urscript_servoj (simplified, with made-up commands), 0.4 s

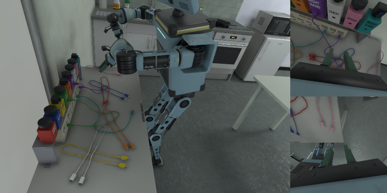R joints 89 82 -83 111 -71 93 -150, 313 -394 206, -32 27 -91, -6 -96 -27, 34. L joints 97 7 -100 103 -137 88 -78, 475 -39 184, 63 1 -77, 2 -100 0, 34. Torso joints 496. Base. Camera 471 1011 798, -23 -75 -62, -97 20 13
right: servoj([1.5537, 1.4283, -1.4448, 1.9420, -1.2333, 1.6314, -2.6195])
right: rq_move(176)
left: servoj([1.6893, 0.1170, -1.7490, 1.8004, -2.3936, 1.5389, -1.3527])
left: rq_move(176)
set_torso([0.496])
set_base([0.000, 0.000, 0.0000])

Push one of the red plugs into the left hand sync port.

right: servoj([1.5544, 1.4295, -1.4443, 1.9424, -1.2334, 1.6322, -2.6200])
left: servoj([1.6330, 0.0438, -1.8065, 1.7015, -2.3661, 1.7308, -1.0151])
set_base([0.000, 0.000, -0.0002])
